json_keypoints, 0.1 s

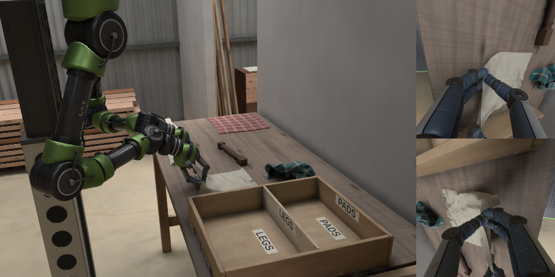R 360 -121 86, 42 -1 -91, -91 2 -42, 0, tips 0 -4 144, 12 2 144, -12 2 145. L 360 42 86, 41 1 -91, 91 3 41, 0, tips 0 5 146, 12 -4 147, -12 -4 147. Base. Camera 96 -1283 685, 23 91 -35, 96 -26 -4
{"right": {"points": [309.4, -119.5, 194.6, 368.9, -121.1, 90.0, 350.8, -120.8, 81.5], "thumb": [0.0, -4.0, 143.6], "index": [11.5, 2.3, 144.5], "middle": [-11.5, 2.0, 145.3]}, "left": {"points": [310.3, 40.8, 195.4, 368.9, 42.7, 90.2, 350.7, 42.1, 81.9], "thumb": [0.0, 5.1, 145.9], "index": [11.5, -4.1, 147.4], "middle": [-11.5, -4.3, 147.3]}, "base": [0.0, 0.0, 0.000]}

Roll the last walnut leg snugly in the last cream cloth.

{"right": {"points": [296.5, -120.1, 182.2, 356.2, -122.0, 77.7, 338.1, -121.6, 69.3], "thumb": [0.0, 19.6, 127.2], "index": [11.5, -14.8, 135.3], "middle": [-11.5, -17.6, 134.1]}, "left": {"points": [297.0, 40.9, 182.9, 356.2, 42.9, 78.1, 337.8, 42.3, 69.6], "thumb": [0.0, -5.1, 141.6], "index": [11.5, 4.6, 143.8], "middle": [-11.5, 5.1, 143.5]}}
